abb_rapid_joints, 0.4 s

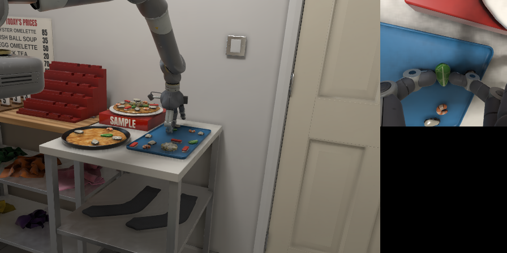R joints 30 69 26 72 -44 45 -21, 741 -151 13, 14 3 -99, 96 23 14, 20, tips 0 -24 159, 30 122 160, 0 19 161, -30 121 160. Torso joints 861. Base. Camera -378 -673 379, 90 35 -27, 38 -92 6
MoveAbsJ [29.6,68.9,26.3,72.1,-44.4,45.0,-21.0], vmax, fine, tool0;
g_MoveTo 19.7;
Set_thumb [0.0,-24.2,158.9];
Set_index [30.3,121.5,159.9];
Set_middle [0.0,18.9,161.2];
Set_ring [-30.3,120.8,160.5];
Set_torso [860.7];
Set_base [0.0,0.0,0.0];

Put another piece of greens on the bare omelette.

g_MoveTo 4.8;
Set_thumb [0.0,-22.3,157.7];
Set_index [30.3,119.2,162.0];
Set_middle [0.0,14.7,159.0];
Set_ring [-30.3,118.3,161.7];
Set_base [0.1,0.0,0.0];
